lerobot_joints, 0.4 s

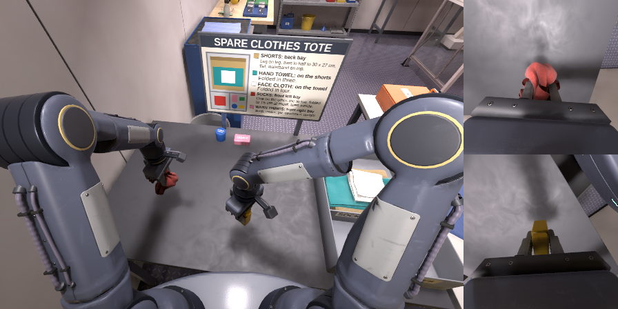R joints -25 32 10 119 -32 45 14, 337 -36 176, 0 0 -100, -72 69 0, 30. L joints -17 35 -26 101 -8 45 77, 473 239 163, 1 0 -100, -97 25 -1, 22. Torso joints 573. Base. Head 0 49. Camera 51 1 785, 66 0 -75, 0 -100 0
{"right_j1.pos": -24.5, "right_j2.pos": 32.0, "right_j3.pos": 10.5, "right_j4.pos": 119.5, "right_j5.pos": -31.8, "right_j6.pos": 45.1, "right_j7.pos": 13.6, "right_grip.pos": 27, "left_j1.pos": -17.1, "left_j2.pos": 34.9, "left_j3.pos": -25.7, "left_j4.pos": 100.6, "left_j5.pos": -7.8, "left_j6.pos": 45.4, "left_j7.pos": 76.7, "left_grip.pos": 20, "t1.pos": 573.4, "forward.pos": 0.0, "left.pos": 0.0, "turn_left.pos": 0.0, "pan.pos": 0.0, "tilt.pos": 48.7}

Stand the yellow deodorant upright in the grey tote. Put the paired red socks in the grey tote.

{"right_j1.pos": -21.8, "right_j2.pos": 29.6, "right_j3.pos": 10.4, "right_j4.pos": 120.0, "right_j5.pos": -31.8, "right_j6.pos": 46.4, "right_j7.pos": 9.3, "right_grip.pos": 26, "left_j1.pos": -18.9, "left_j2.pos": 34.1, "left_j3.pos": -25.9, "left_j4.pos": 100.9, "left_j5.pos": -8.0, "left_j6.pos": 46.6, "left_j7.pos": 78.2, "left_grip.pos": 18, "t1.pos": 573.5, "forward.pos": 0.0, "left.pos": 0.1, "turn_left.pos": 0.0, "pan.pos": 0.1, "tilt.pos": 48.6}
